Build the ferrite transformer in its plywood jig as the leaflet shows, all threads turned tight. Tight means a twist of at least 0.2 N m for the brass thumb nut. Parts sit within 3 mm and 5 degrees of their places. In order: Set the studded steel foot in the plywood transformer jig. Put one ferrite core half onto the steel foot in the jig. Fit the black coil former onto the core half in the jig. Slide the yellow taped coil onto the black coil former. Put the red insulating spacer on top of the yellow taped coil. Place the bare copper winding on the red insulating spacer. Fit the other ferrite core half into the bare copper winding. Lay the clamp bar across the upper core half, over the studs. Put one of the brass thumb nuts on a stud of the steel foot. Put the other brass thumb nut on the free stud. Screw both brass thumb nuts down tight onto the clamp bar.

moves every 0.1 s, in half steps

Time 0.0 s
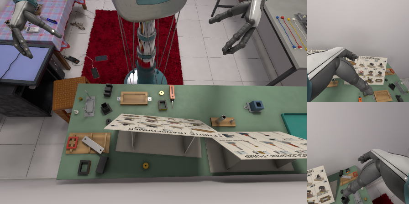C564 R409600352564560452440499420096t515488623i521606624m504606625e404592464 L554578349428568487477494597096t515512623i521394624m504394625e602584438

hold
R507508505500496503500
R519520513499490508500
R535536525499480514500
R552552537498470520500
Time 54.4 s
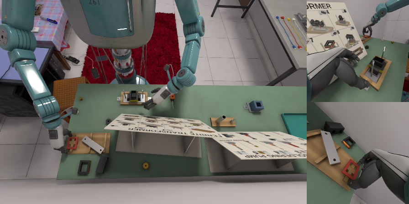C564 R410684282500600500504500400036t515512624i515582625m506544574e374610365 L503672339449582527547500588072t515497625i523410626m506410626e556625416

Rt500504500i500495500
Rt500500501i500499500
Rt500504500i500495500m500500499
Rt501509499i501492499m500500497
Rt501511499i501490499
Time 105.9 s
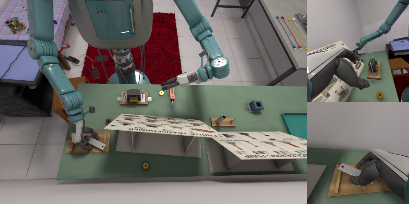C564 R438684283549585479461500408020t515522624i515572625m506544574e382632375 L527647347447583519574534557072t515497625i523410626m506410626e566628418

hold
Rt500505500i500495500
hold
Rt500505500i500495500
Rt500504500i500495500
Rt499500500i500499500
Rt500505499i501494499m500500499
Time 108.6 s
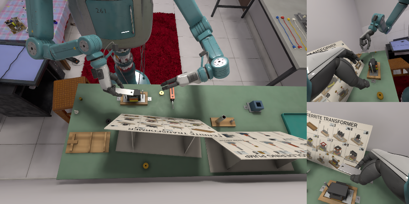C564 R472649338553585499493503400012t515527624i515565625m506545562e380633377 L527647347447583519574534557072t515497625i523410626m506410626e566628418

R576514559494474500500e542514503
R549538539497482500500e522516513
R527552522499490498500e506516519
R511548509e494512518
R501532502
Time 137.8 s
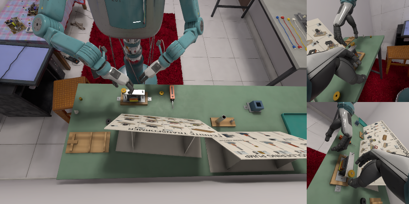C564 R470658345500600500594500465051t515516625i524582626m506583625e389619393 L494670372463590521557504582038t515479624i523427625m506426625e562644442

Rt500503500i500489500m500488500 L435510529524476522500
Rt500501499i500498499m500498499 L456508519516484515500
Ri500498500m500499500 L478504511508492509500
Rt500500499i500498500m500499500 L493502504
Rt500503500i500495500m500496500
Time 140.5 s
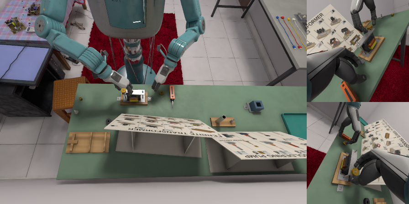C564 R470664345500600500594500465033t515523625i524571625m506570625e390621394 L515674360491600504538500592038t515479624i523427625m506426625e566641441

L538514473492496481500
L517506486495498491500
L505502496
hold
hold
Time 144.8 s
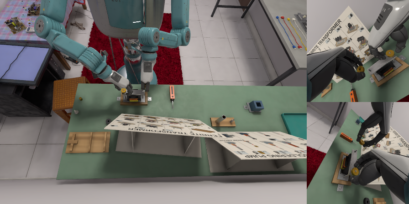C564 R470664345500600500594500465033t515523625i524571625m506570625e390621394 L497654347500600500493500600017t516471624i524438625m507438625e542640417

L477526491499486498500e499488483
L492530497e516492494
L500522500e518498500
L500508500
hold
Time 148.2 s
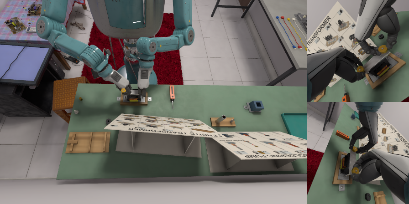C564 R470664345499600500585501447016t515532624i524564625m506563624e390623395 L494664346501600500510500600017t516471624i524438625m506439625e546639417

R504500499500608500500t502520493i498490497m500492497 L500500500501606502500
R503498497499614498500 L500500500501612502500
R503498497499616498500 L500500500501614502500t501492498i499504499m500505498
R502498499497616500500 L500500500501614502500t500494499i499503499m500504499
R500498497498616501500t503519494i499492498m499493498 L500502500501614502500t500496499i499502499m500503499
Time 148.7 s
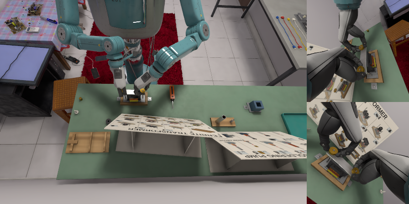C564 R470664345500600501499501400016t514532624i523563624m506562624e404634402 L494664346501600500590499544019t516471625i524438625m507438626e561628410

R500498497498612501500t503518494 L502500499500610503500t500497499
R502498499498574501500t503517494i499493498m500494498 L500500500500574503500i500501499m500502499
R500498500498532501500t503516495i499494498m500495498 Lt500496499i500503499m500503498
R499498498t503514496m500496498 L501498502500506500500t500493498i499504499m500504498
Ri499495499 Lt500490498i499505499m499506498
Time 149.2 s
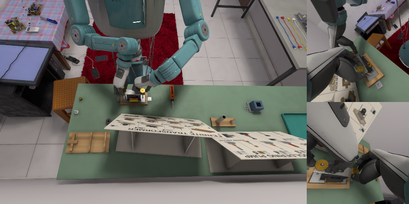C564 R470664345500600501456501410017t515531624i524563625m506562624e420634404 L494664346499600500600501502019t517471624i524437625m507438626e556622403

Rt503513496 L500500500t500487497i499506499m499507498
Rt502511497i499496499m500497499 Lt500490498i499505499m500506498
Rt501504499i500498499m500499499 L500498500t500497499i500502499m501502499
R500496497t500499500i500500499m500501500 Lt500501500i500499500m501499500
R500494497t500499500i500501500m500501500 L500496500t500502500i500498500m500498500
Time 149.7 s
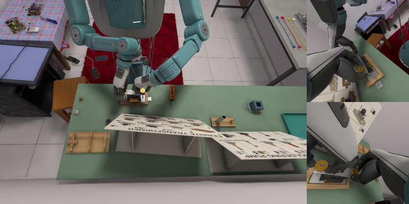C564 R470664345500600500456500410020t515529624i524563624m506563624e420634403 L494664346500600500600500502021t517472625i524437625m507437626e556621402

R500492500500498500500t500499500i500502500m500502500 L500492500500498500500t500502500i500498500m500498500
R501488502500488500500t500499499i500503500m500503500 L500488500500488500500t500502500i500497500m500498500
R500486500500472500500t500497499i500504500m500504500e468496490 L500486500500472500500t500504500i500496500m500496500
R499490498500438500500t500497500i500502500e436496489 L501490502502438499500t500502500m500495500
R499496498500406500500i500502501m500502501e408494491 L500496500500406497500t499501500i500498500m500496499
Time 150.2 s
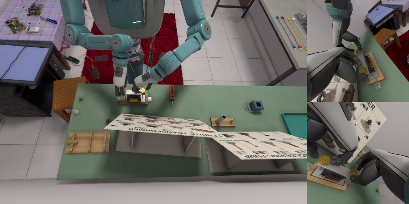C564 R471661345500600500487500401027t515526624i524567625m506567624e413633402 L495661346501600501594499534029t516476625i524432625m507432626e560623405

R498498501500386500500t500498501m500502501 L498498501500388500500i500499500e512542548
R500500503500380500500 L498498501498382501500t499500500i500499500
R498500501502378499500i500501500m501501500 L499500498498378501500
R500500500502378499500 L499500498498378501500
R499498498502382499500 L499500498500380500500
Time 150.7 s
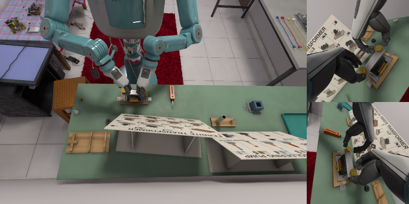C564 R471661345498600500582501443030t515524625i524569625m507569625e392626397 L495661346499600500515500599030t516476625i524431625m507430625e554634414

R499500498502388496500 L500500500499386498500
R500504497502404496500 L498504501500402497500
R500508497500426497500 L498512501500426497500
R502512499502456499500 L498516501502456499500
R500514500500482500500 L500516503502482499500
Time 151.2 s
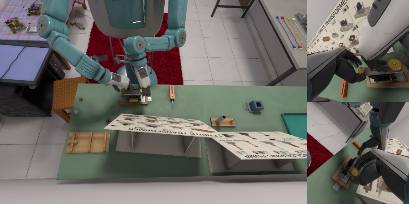C564 R471663345500600500600500505030t515524625i524569625m507569625e396618390 L494663346499600500450500587030t516476625i524431625m507430625e534639414

R500510500500496500500 L501510502
hold
hold
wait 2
Rt501505500i500497500m500497500 Lt500496500i500503500m500503500
Rt501506500i500495500m500495500 Lt500494500i500505500m500505500
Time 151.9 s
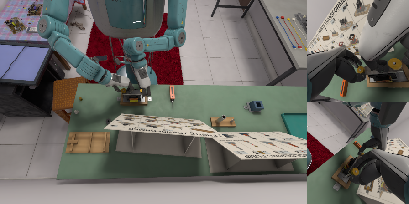C564 R470664345500600500600500506026t515526625i524568625m507568625e396618390 L495664346500600500450500586027t516474625i524432625m507432625e534639414

Rt500506500i500495500
Rt500501500i500499500m499500500 Lt499500500i500504500m500505500
Rt501508498i499497499m499498499 Lt500492498i500503499m499502499
Rt501516495i499494498m499494498 L500502500t501482494i499506498m499506497
R501500502500510500500t502517494i499493497m500493497 L500502500500508500500t502480493i499507497m499506496
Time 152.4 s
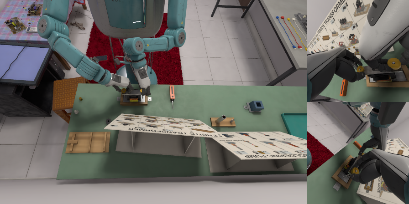C564 R470664345500600500600500505017t515531624i524564625m506563624e396618390 L494664346500600500450500587017t515469624i524437625m506437624e534639414

R503500500500548500500t501517494i499493497 L502500499500548500500t502481494e548496504
R502500499501586502500t502518494i499492498m500494498 L500500497500588500500t502480493i499509497m500507497
R503500500500604500500t503520493i499491498m500492497 L502500499500606500500t502478492i498510497m500508497
R503500500499608498500t503522492i498490497m500491496e497544537 L502500499498610501500
R503500500499610498500i498489497m500490496 L502500499500612503500t502478492i498511497m500509497
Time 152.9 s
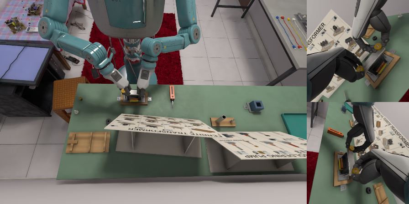C564 R470664345500600500573501432016t514532624i524563625m506563624e390625397 L495664346501600500529500596016t516468624i523437624m506437623e552636416

R502500499500614500500t504521493i498490497m500491497 L502500499501614502500
R502498496500616500500 L500500497501614502500
R500498497498616501500t504518494i499493498m499493498 L500500497500614503500t501480493i499509497m500507497
R500500497498616501500t504516495i499494498m499494498 L500500500500616503500t501482494m500507498
R500500497498610501500t503514496i499495499m500496499e606502504 L500500500500610503500t501483495i499508498m500506498
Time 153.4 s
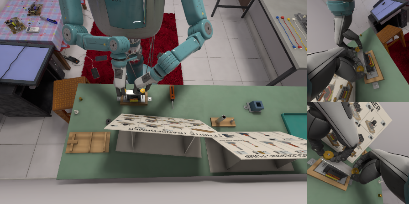C564 R471664345501600500478501402016t514531624i524562625m506562624e410634403 L495664346501600500597499525016t515468624i524438625m506437624e562623407

R500498500500574503500t503513497i499496499 L499498498501574502500t501485495i498507498m500506498
R499498498500530503500t503512497m500497499 Lt501486496
Rt503511497i499497499 L497498500500506500500t501487496i498506498m500505498
Rt503509498m500498499 Li499506498
Rt503508498i499498499 Lt501487496
Rt502506498m500499499 Lt501490497i500504499m500503499
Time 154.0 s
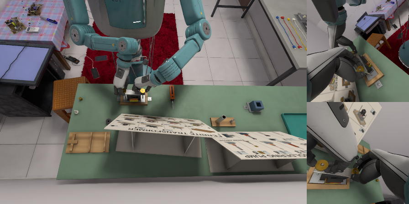C564 R471664345500600500457500410018t515530624i524563625m506563625e419634403 L495664346500600500600500502017t515469624i523438625m506437624e557620402

Rt501503500i500499500m500499500 Lt500496499i500502499m500501499
R499498498t499500500i501500500m499500500 Lt500501500i500499500m500499500
R500496500t500499500i500501500m500501500 L500496500i499499500m500499500
R500494500t500499499i500502500m500502500 L500492500500498500500t500501500i499498500m500498500
R500488500500488500500t501499499i500503500m500503500 L500488500500488500500t500501500i500497500m500497500
R500486500500472500500t500496500i500505500m500505500 L500486500500472500500t500503500i500496500m500496500
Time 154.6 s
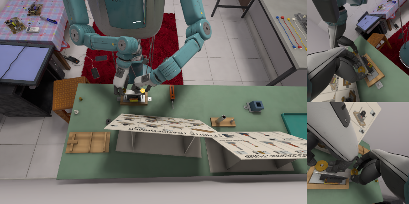C564 R471662345500600500460500408022t514528624i524565625m506565625e419633402 L494662346500600500600500506022t515472624i523435625m506435624e558620402

R498490501500438500500t501496500 L500490500499438498500i500497500m500498500
R500496500500406500500 L500496500499406498500t500503500m500498501
R498498501501388502500e397484488 L500500503500390500500i500499500
R498500501502384499500 L498498501501384502500e491544536
R498500501502382499500 L499498498498382501500m500499500
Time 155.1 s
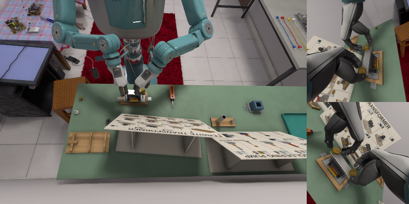C564 R471661345499600500539500408030t515524624i524569625m506569625e398631400 L495661346501600501565499576029t515475624i523432625m506432625e563627411

R500500500502380499500 L499500498498380501500i501499500
R499500498502382499500 L500500500500382500500
R499500498503386497500 L502502499500384500500
R499504498502402496500 L500506500500400497500
R502508499500424497500e529470473 L498512501500424497500
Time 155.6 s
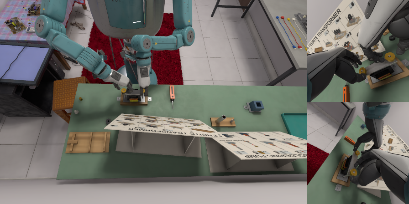C564 R470661345499600500599501484030t515524624i524569625m506569625e392619392 L494661345499600500469500595030t515475624i524431625m506431625e542636412

R503512500502452499500 L500516503500452497500
R502512499500478500500 L501516502502478499500
R500510500 L500510500
hold
L498502501
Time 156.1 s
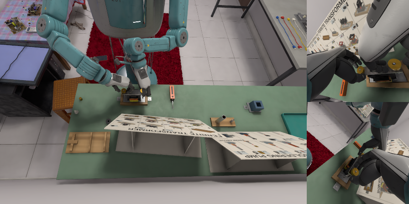C564 R471664345500600500600500506030t515524624i524569625m506569625e396617390 L494664346500600500449500586030t515475624i524431625m506431625e536637412

hold
hold
Rt500505500i500496500m501496500 Lt500495500i500504500m500504500
hold
Ri500496500m500496500 Lm500504500
Rt500504500i500496500m500496500 Lt500497500i500504500m500504500
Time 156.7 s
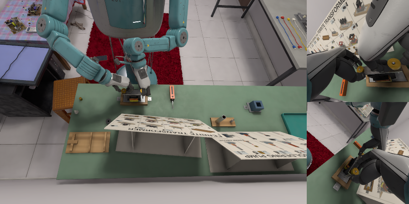C564 R470664345500600500600500506022t515528624i524565625m507565625e396617390 L494664346500600500450500586022t515472624i524434625m506435625e536637412

Ri500499500m500499500 Lt500497499i499500500m500501500
Rt501515495i499494498m500494497 Lt501487496i499504499m500505498
Rt503527490i498489496m499488495 Lt502478492i498508497m500509496
Rt503527490i498488496m499488495 Lt502477492i499510497m500510496
R502500499500524500500i498488496m499487495 L502498499500524500500t503477492i499511497m499511496
R502502499500566500500t501523491m500488495 L502498496500566500500t503477492e568492505
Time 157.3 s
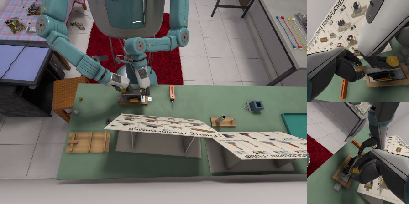C564 R470664345499600500600501493016t516532624i524562625m506563624e395618390 L494664346500600501461499592016t516468624i524437625m506437625e538637413

R501502502500596500500t501521492i499490497m500490496e471546540 L502500499500596500500t502478492i498510497
R501502502500606500500t502518494i499492498m500492497 L502500499500608500500t501480493i498508497m500508496
R502502499500610500500t503516495i499494498 L500500497498610501500t500484494i499506498m501506497
R500500497499612498500t503514496m500493498 L500500497500612503500t499485496i499505499m501505498
R500500497499614498500t503513496i498495499m500494498 L500500500501614502500t499486496
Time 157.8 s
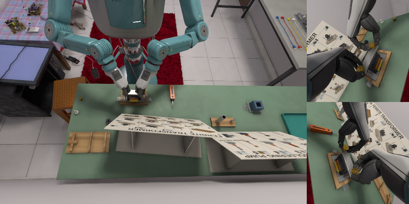C564 R470664345500600500551500414017t514531624i524562624m507563625e394629400 L495664346501600501554499584017t516469624i524437625m506438624e560630413

R500500497500614500500t502512496i499496499e577530516 L499498498501612502500
R500500497498612501500t502512497m499495498 L500500497500610503500t499488496i499505498m500505498
R500500497500612503500 L500500497500612503500t500489496i499504498
R499500498500600503500 L499500498500600503500t499490497i499504499m500504498
R500500500500560503500t503513496 L497498500501560502500t499488497m500505498
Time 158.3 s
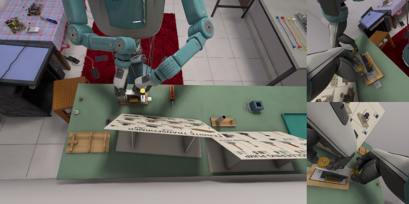C564 R471664345501600500461500408017t514530624i524562625m506563625e417634403 L495664346500600500600500506017t516469624i523437625m506437625e560619403

R498500501500522503500 L497498500500522500500t500483495i499507498m500507497
L497498500500504500500
Li499508498
R499500498500500500500t502513496 Lt500485495i499507498
Rt502509498i499497499m500497499 Lt500490497i499505499m500505498
Rt500502500i500499500m500499500 Lt500498500i500501500m500501500
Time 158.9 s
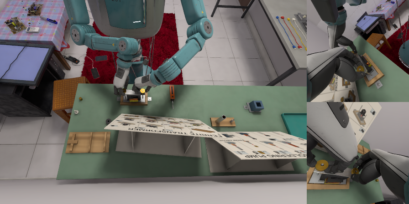C564 R471664345500600500457500410017t515530624i524562625m506563625e420634403 L495664346500600500600500502017t516469624i524437625m507437625e559618401

R499498498t500499500i500501500m500501500 L498496501t500501500i500499500m500499500
R500496500t500499500i500502500m500502500 L500494500t500501500i500498500m500498500
R500494500500496500500t500499500i500503500m500503500 L500492500500496500500t500501500i500497500m500498500
R501488502500484500500t500499499i500503500m500503500e481496490 L500488500500484500500t500501500i500497500m500497500
R500486500500462500500t500497499i500503500m500503500 L500488500500462500500t500503500i500497500m500497500
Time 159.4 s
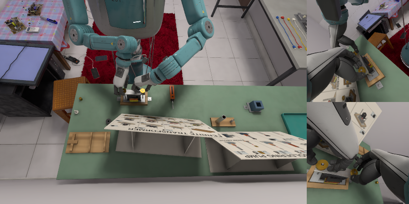C564 R471662345500600500464500407023t514527624i524566625m506566625e418634402 L494662346500600500599500510024t516472625i524434625m507434625e560618402

R499490498501428502500i500503500 L500492500502428499500i500499500e528526536
R500496500503400500500t501498500m500502500 L501496502502400499500i500499500m500498500e519544550
R500500503502386499500i500502500 L500500500500386500500t499502500i500499500
R498500501500384497500 L499500498497384500500
R500500500502382499500t500500501m501501501 L499500498497382500500i500499500m500499500
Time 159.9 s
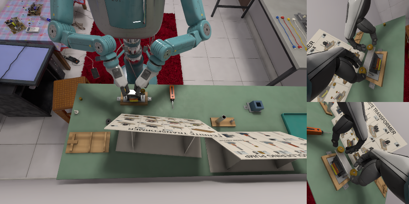C564 R471661345499600500553501415029t515525624i524569625m506568625e397630400 L494661346500600500552500586029t515475625i524432625m507432625e562627411

R499500498502380499500 L500500500500380500500i500499500
R499498498500382497500 L500500500500382500500
R499500498502388496500 L500500500499388498500e409522486
R500504497502408496500e523460465 L498506501500408497500
R503510497500432497500 L500514500500432497500
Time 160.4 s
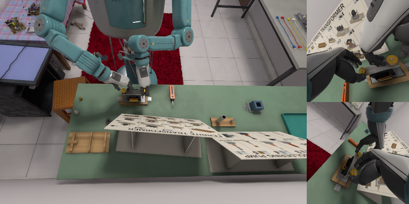C564 R470662345500600500600500495029t515525625i524569625m507569626e393618391 L494662346499600500460500592030t515476625i524431625m507431625e543635411

R502514499500462500500 L501516502500460497500
R498512501 L500514503
R500508500 L498508501
R500504500500500500500
L500502500500500500500
hold
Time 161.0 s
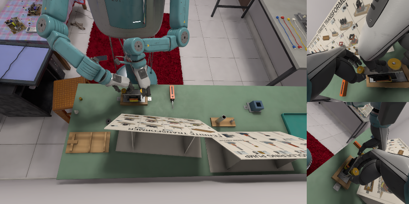C564 R471664345500600500600500506029t515525625i524569625m507569626e396617390 L494664346500600500450500586030t515476625i524431625m507431625e537636411

Rt500503500m500497500 Lt500497500i500501500m500501500
Rt500506500i500497501m500494500 Lt500494500i500504500m500504500
Rm500494500
Rt500501499i500496500m500496499 Lt500496500i500504500m500504500
Rt500503499i499498499 Lt500498499i499500500m499500500
Rt501511497i499496499m499495498 Lt501490497i499503499m500503499
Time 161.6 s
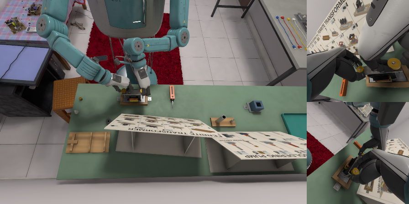C564 R471664345500600500600500506021t515528624i524565625m507563625e396617390 L494664346500600500450500586022t515471625i523435625m506435625e537636411

Rt501517495i499494498m499493497 Lt501485495i499505498m500505498
Rt501518495i499494498m499492497 Lt502481494i499508498m500507497
R503500500500502500500t502518494i499494498m500491496 L502498499500502500500t503477492i499510497m499508497
R502500499500536500500t502520494i499493498 L500498497500534500500t503475491i499511497m499509496
R502500499500578500500t502520493m500491496e465532530 L500498497500578500500t503476491
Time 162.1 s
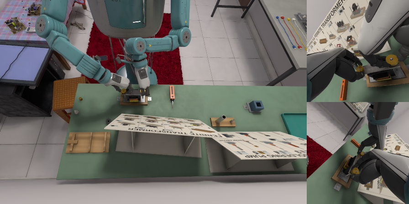C564 R470664345500600500599500488017t515531624i523563624m506563625e394618391 L494664346500600500465500594016t515468624i524437625m506437624e540636412

R501500502500602500500t502519494e473548542 L502498499500604500500t503478492i499510497m500508497
R501500502500608500500t502518494i499494498 L502498499500610500500t502480493i498509497m500507497
R502500499500610500500t502517494i499495498 L500498497501610502500t501481493i498508497
R502500499499612498500t502516495m500491497 L499498498500614503500t500483494m500505498
R502500499497614500500i499495499m500492497 L499498498500614503500t500484494i499507498
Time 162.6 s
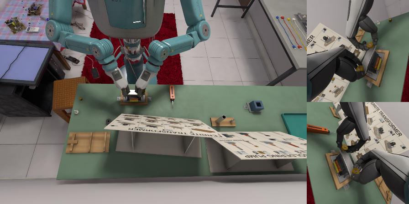C564 R471664345500600501545500411017t515531624i523563624m507563625e395630400 L495664346501600501560499580016t516468624i523436624m505437624e562628412

R500498497498614501500e580526513 L499498498500612503500
R500498497498612501500 L497498497500610503500
R500500497498610501500t502516495 L497498497500608503500t500483494i499508498
R499498498498590501500t502515496i500496499 L497496500500590503500t500481494m501506498
R499498498500548503500t502514496i500497499m499493497 L497496500500548503500t500480493i499510497m500507497
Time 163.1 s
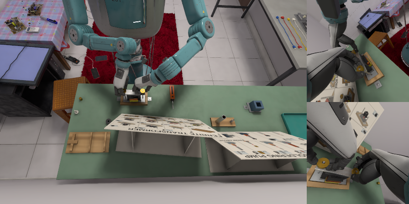C564 R471664345501600500459500409017t514530624i523562625m507563625e417634403 L495664346500600500600500505017t516468624i523436625m506437624e560618402

L496498501500516500500
Rt502513496 Lt499481493
R500500500500500500500
Lt499482494i498508497m501506498
Rt502509498i499498499m500495498 Lt500488496i499506498m501504498
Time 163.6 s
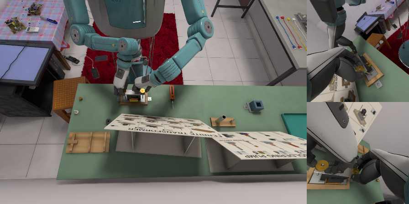C564 R471664345500600500457500410017t514530624i524563625m506563625e419634403 L495664346500600500600500502016t515468624i524437625m506437624e559617401

R499498498t501502500i500499500m500498500 L497496500t500496499i500502500m500501500
R499496498t500499500i500501500m500501500 Lt500501500i500499500m499500500
R500494500t500499500 L499494498t500501500i500499500m499499500
R500492503500498500500t500499500i500502500m500502500 L499492498500496500500t500501500i500498500m500498500
R500488503500486500500t500499500i500503500m500503500 L500488500500484500500t500501500i500498500m500497500
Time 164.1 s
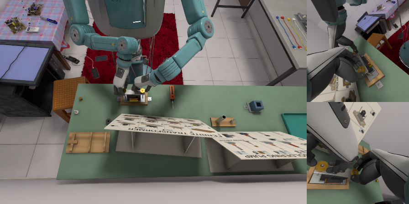C564 R471663345500600500458500409022t514528624i524564625m506565626e419634403 L494663346500600500600500504022t515472624i524434625m505436624e559617401

R500486500500466500500t500497500i500504500m500504500e465496490 L501486502500466500500t500502500i500497500
R499490498500434500500e433496489 L501490502502434499500i500499500e532518531
R500496500500406500500t501498500e410494490 L500496500502406499500t500503500i500499500m500498500e529530541
R498500501500392500500t501499500i500501501m500501500 L500500500500392500500i500499500m501498501
R498500501500388500500i500501501 L500498500498390501500t500502500m501498501
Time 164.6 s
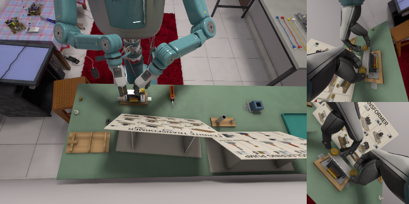C564 R471661345499600500530500405029t515525624i524568625m506569626e402632401 L495661346501600500572499570027t515474624i524432625m506432625e565622408

R500500500502386499500 L500500500498386501500i500499500
R500500500502382499500i500501500 L499500498500382500500t500501500m500499500
R499500498502382499500 L499500498500382500500
R499500498502386499500 L500500500499386498500i500499500m500499500
R500502497502402496500 L501506502500400497500
